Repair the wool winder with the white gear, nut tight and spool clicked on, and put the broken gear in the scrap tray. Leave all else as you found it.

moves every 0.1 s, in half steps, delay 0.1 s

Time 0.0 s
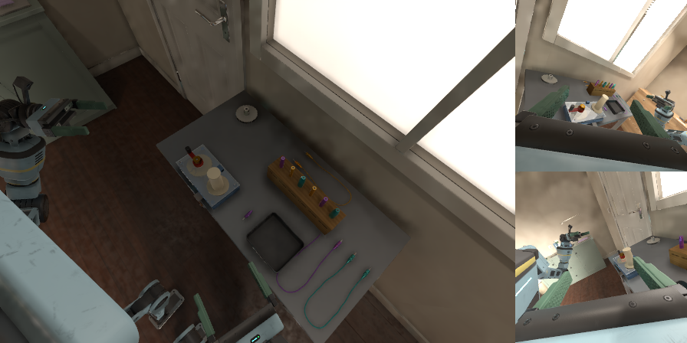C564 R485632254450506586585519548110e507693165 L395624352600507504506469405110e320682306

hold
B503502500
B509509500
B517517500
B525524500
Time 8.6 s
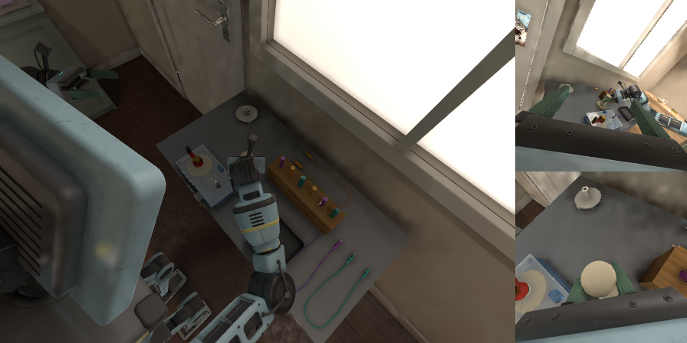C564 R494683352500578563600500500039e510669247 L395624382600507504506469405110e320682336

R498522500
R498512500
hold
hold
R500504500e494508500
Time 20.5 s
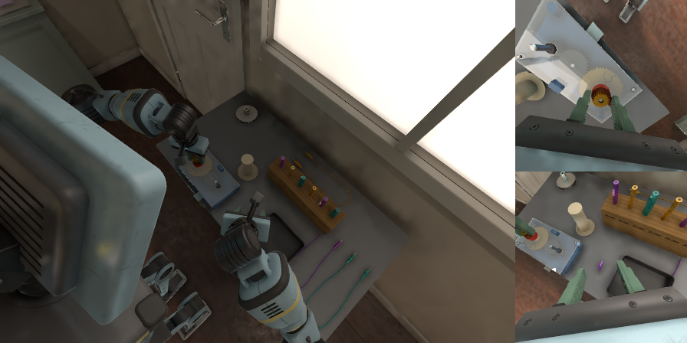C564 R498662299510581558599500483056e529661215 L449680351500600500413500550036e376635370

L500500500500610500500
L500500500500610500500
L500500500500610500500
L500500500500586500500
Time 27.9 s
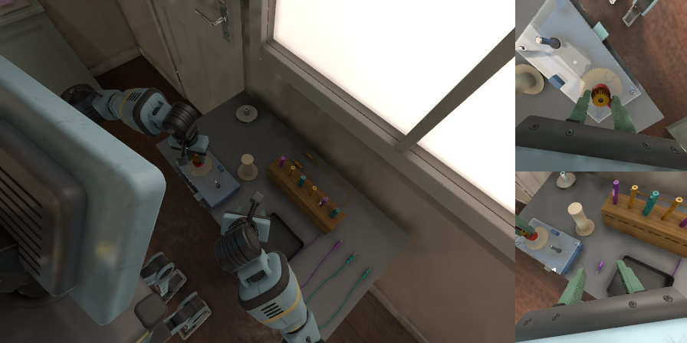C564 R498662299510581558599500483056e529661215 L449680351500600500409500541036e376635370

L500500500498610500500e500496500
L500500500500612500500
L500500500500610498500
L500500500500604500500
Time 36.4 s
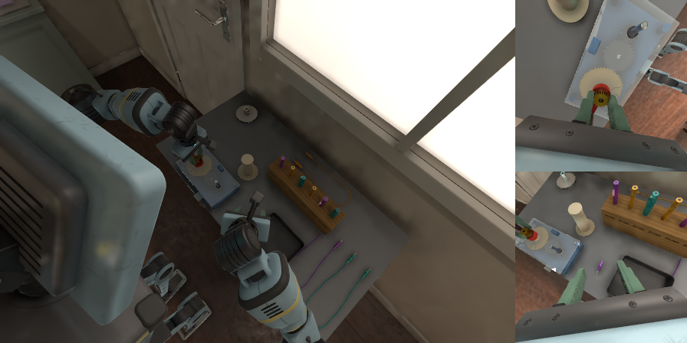C564 R498662299510581558599500483056e529661215 L449679351500600500458500409026e376636370

L500496500500398502500
L500494500500398500500
L500494500500398500500e500494500
L500494500500400500500
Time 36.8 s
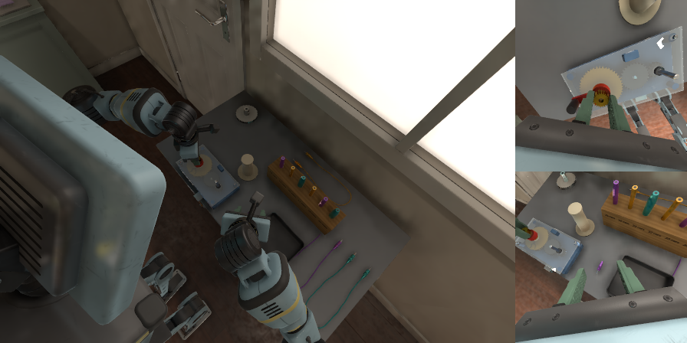C564 R498662299510581558599500483056e529661215 L449679351500600500531500405026e376636370

L500494500502404500500
L498500500500440502500
L500500500500478500500
hold
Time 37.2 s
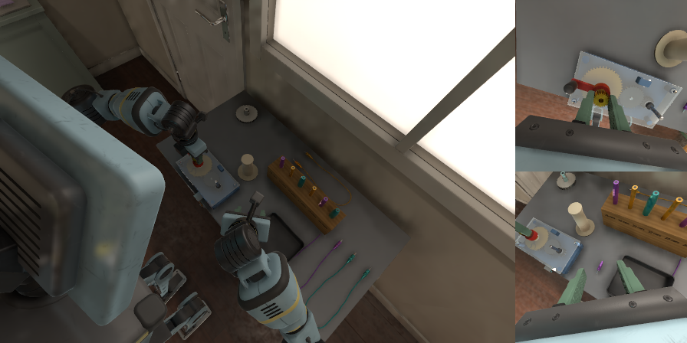C564 R498662299510581558599500483056e529661215 L449678351500600500576500435026e376636370

L500500500500500500500
hold
L500490500
L500478504500502500500
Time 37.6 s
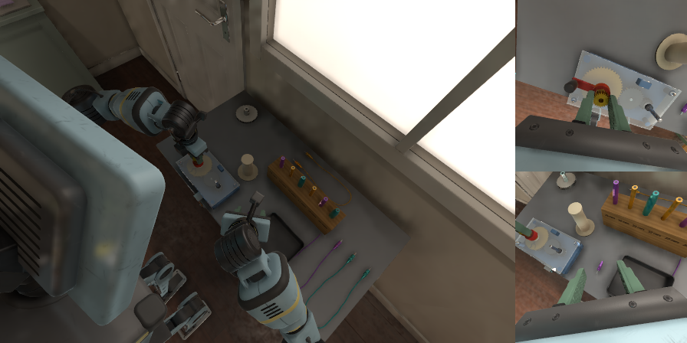C564 R498662299510581558599500483056e529661215 L449678351500600500576500435026e376636370

L509468521500508500500
L519468545500514500500
L527488570500522500500
L532516586500526500500
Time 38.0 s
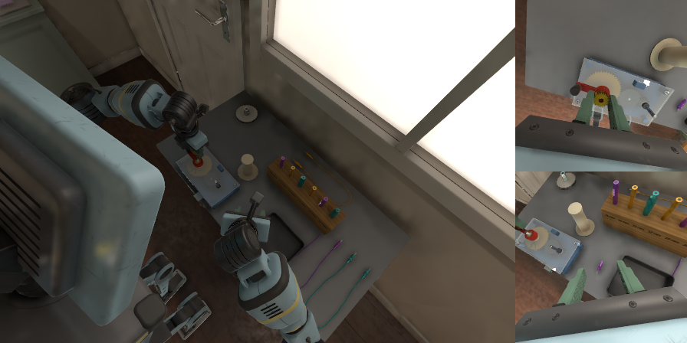C564 R498662299510581558599500483056e529661215 L452672357500600500571500430026e378633370

L532544586500524500500
L531562578500522500500
L524574563500520500500
L517580547502516500500
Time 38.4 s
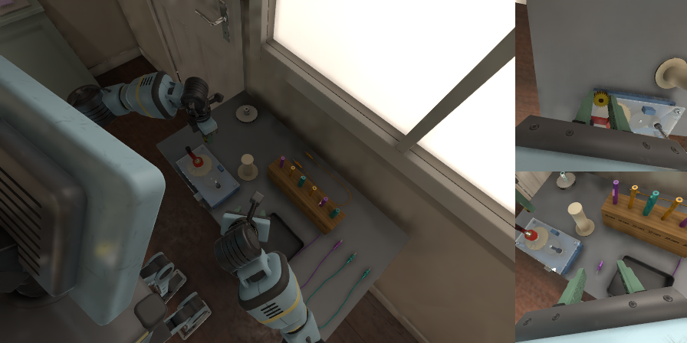C564 R498662299510581558599499483056e529661215 L458682375499600499558499418026e384637368

L510570527502510498500
L505554510
L502536502
L500524500
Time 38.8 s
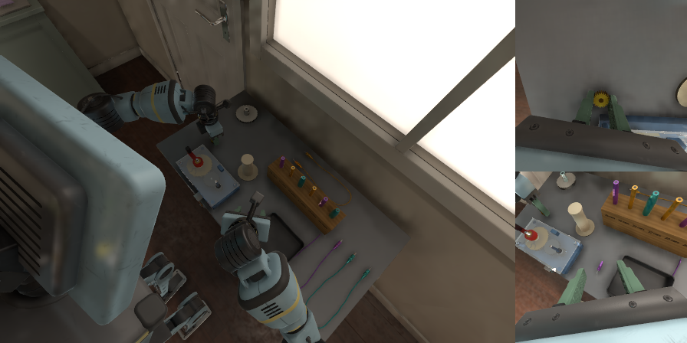C564 R498662299510581558599500483056e529661215 L460695380500600499553499415026e385642367

L500512500
hold
hold
L500504500
L500502500500500502516
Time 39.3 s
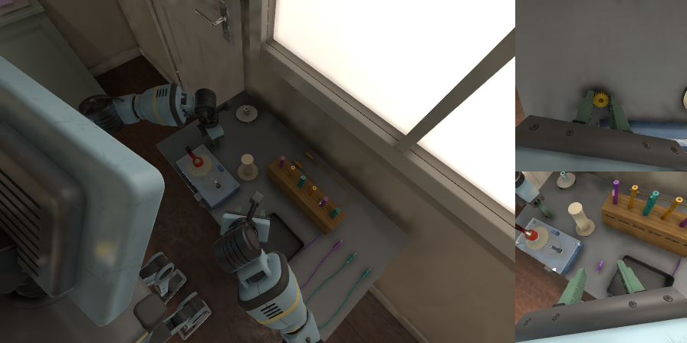C564 R498662299510581558599500483056e529661215 L460696380500600500553500415026e385643367

hold
L500500500
hold
L500496500
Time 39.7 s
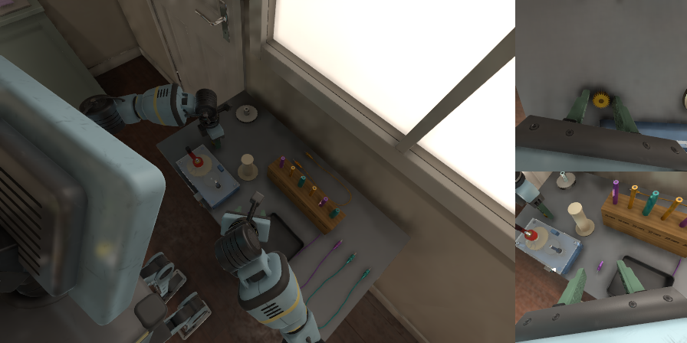C564 R498662299510581558599500483056e529661215 L460696380499600500553500415042e385642367

L500486500
L500470498500502498500
L494446494501504492500
L487426489505504486500
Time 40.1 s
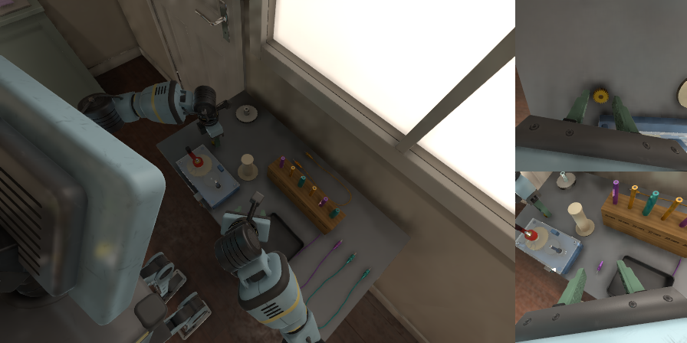C564 R498662299510581558599500483056e529661215 L460690379502600500551499414042e383640368

L477422482511506477500e431472517
L470432472512510469497e411478516
L464448466514510465500e402490510
L460460465514510467497e402496504
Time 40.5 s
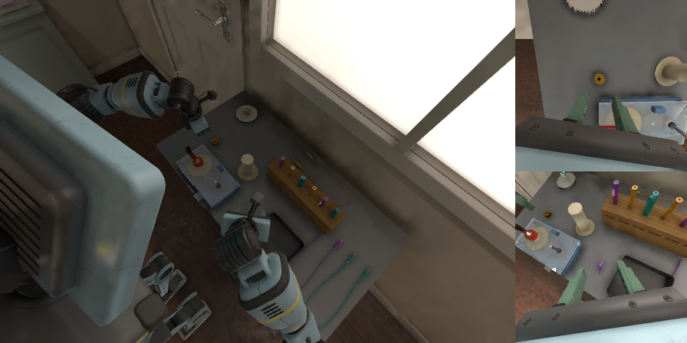C564 R498662299510581558599500483056e529661214 L454675374523597509546498411039e366636371

L457470463516510467500
L455476459516510467500
L453482457514510469500
L453488459512510473500
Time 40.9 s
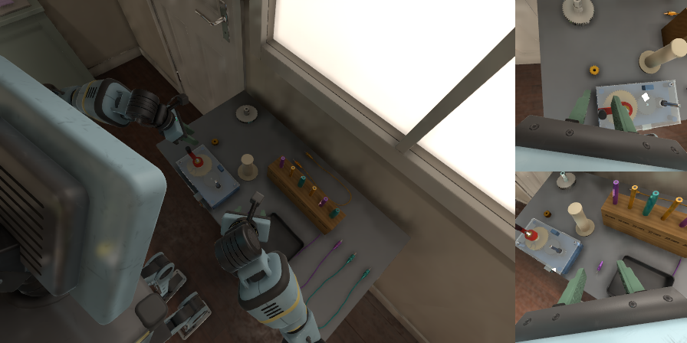C564 R498662299510581558599500483056e529661215 L444670365546587518539499408038e345636369

L464494466511506481500
L474496476507504487500
L487500487
hold
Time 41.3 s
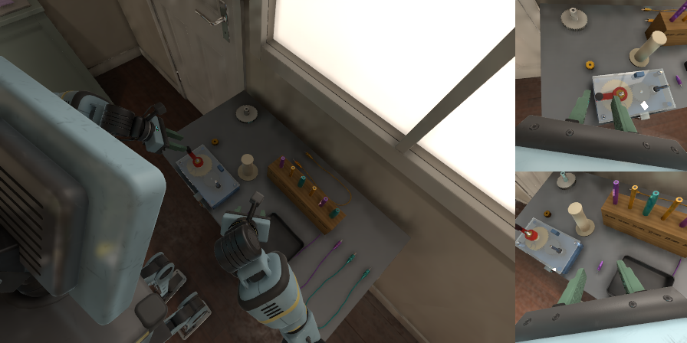C564 R498662299510581558599500483056e529661215 L438669360555580522536501407038e334636366

hold
hold
L504514504
L508528505
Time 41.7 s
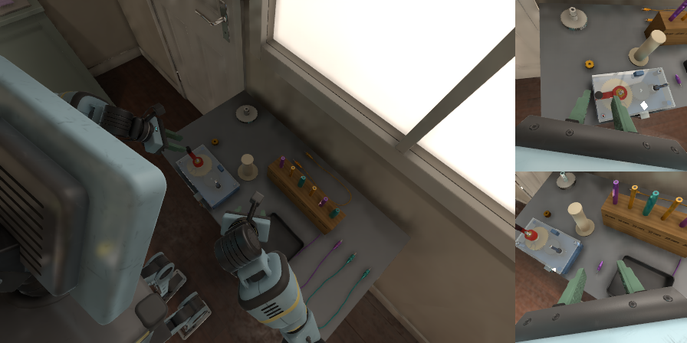C564 R498662299510581558599500483056e529661215 L439670360555581521536500407038e334636366

L513540507
L514546507
L514542505
L510530503
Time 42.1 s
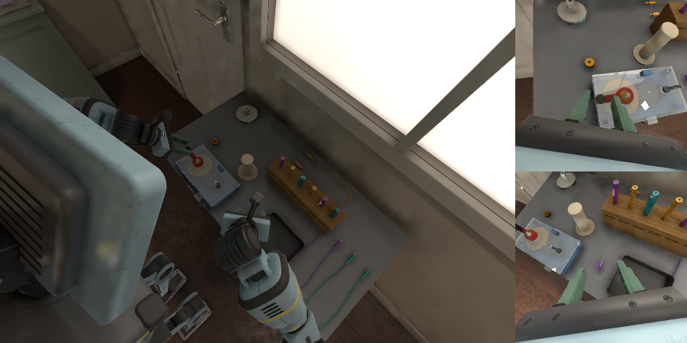C564 R498662299510581558599500483056e529661215 L442679362555581521536500407038e337640367

L506516502
hold
hold
L500498500500500500462
hold
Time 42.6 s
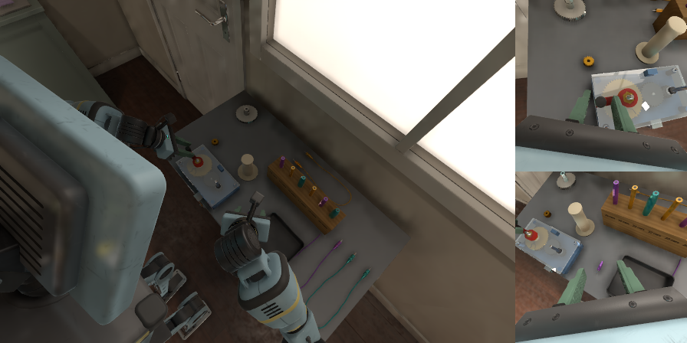C564 R498662299510581558599500483056e529661215 L442681362555581521536500407038e337641367

hold
hold
hold
hold
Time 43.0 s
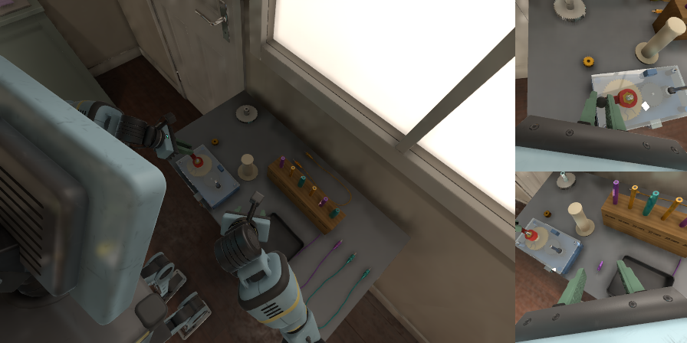C564 R498662299510581558599500483056e529661215 L442681362555581521536500407016e337641367

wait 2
L500490500e498486502
L500476502e502484502
L498454504e498480502
L493442514
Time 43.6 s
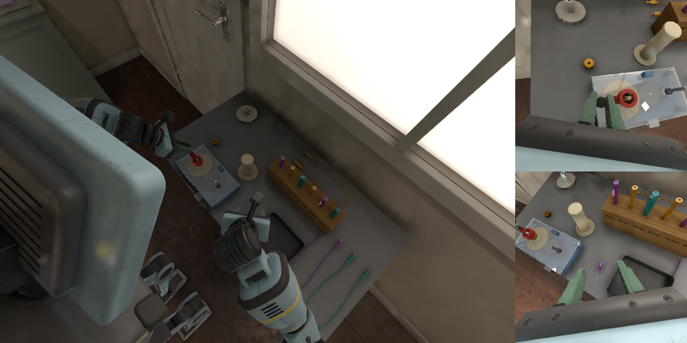C564 R498662299510581558599500483056e529661215 L442676362555581521536500407016e337638367

L479452545502500502500
L463476577504500502500
L458516585504500502500
L461552579
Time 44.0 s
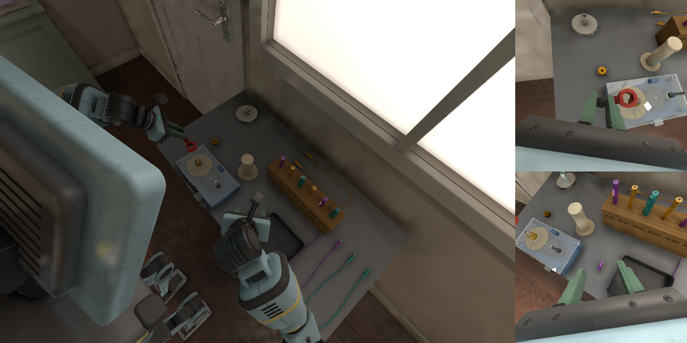C564 R498662299510581558599500483056e529661215 L435671375554581523535503407016e330635364

L472578558502500502500
L481588539502500502500
L489578519502500502500
L494560506
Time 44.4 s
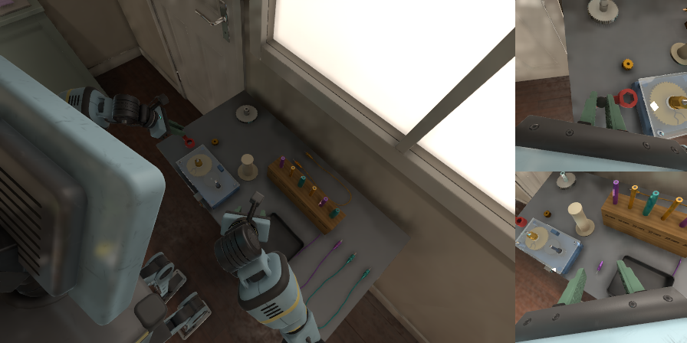C564 R498662299510581558599500483056e529661215 L431688385553581524535504406016e326639362

L498540500
L500526500
L502512500
hold
